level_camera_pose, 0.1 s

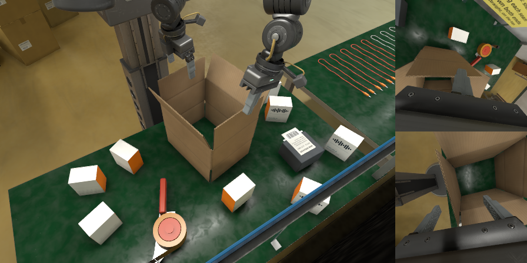R -62 504 655, 8 99 7, 65 0 -76, 100. L 132 503 462, -26 94 -22, -71 -34 -61, 0. Base. Camera 875, -1 79 61, 100 2 0
R485626414508599507565500424100 L533626365474594478429466439000 B500500500

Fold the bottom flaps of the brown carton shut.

R484633412 L533633366
